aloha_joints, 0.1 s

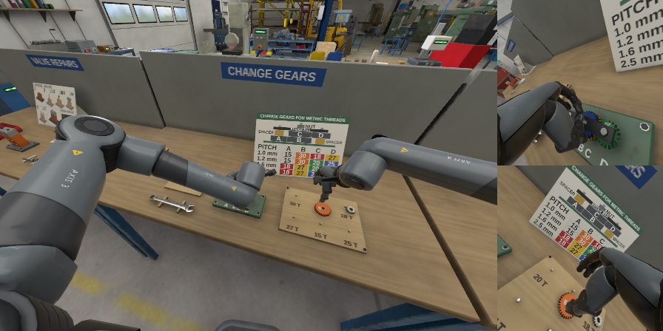R joints 67 82 -71 114 -119 56 -121, 545 -201 138, 1 0 -100, 100 0 1, 60, tips 17 8 124, 27 85 124, 6 84 125, -13 40 66. L joints 88 47 -106 113 52 -83 137, 561 100 67, 2 0 -100, -75 -66 -2, 2, tips 16 -33 106, 25 -59 109, 6 -45 64, -14 -43 56. Torso joints 690. Base. Head 7 42. Camera 133 10 602, 74 9 -67, 12 -99 0
[1.532, 0.817, -1.858, 1.974, 0.915, -1.447, 2.387, 0.02, 0.016, -0.033, 0.106, 0.025, -0.059, 0.109, 0.006, -0.045, 0.064, -0.014, -0.043, 0.056, 1.177, 1.434, -1.239, 1.991, -2.082, 0.983, -2.117, 0.62, 0.017, 0.008, 0.124, 0.027, 0.085, 0.124, 0.006, 0.084, 0.125, -0.013, 0.040, 0.066, 0.690, 0.000, 0.000, 0.000, 0.122, 0.734]

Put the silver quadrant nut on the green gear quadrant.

[1.533, 0.817, -1.858, 1.975, 0.915, -1.447, 2.387, 0.00, 0.018, -0.040, 0.104, 0.024, -0.051, 0.104, 0.006, -0.045, 0.063, -0.013, -0.043, 0.056, 1.176, 1.435, -1.239, 1.992, -2.082, 0.983, -2.116, 0.62, 0.017, 0.008, 0.124, 0.027, 0.085, 0.124, 0.006, 0.084, 0.125, -0.013, 0.041, 0.066, 0.690, 0.000, 0.000, 0.000, 0.124, 0.734]
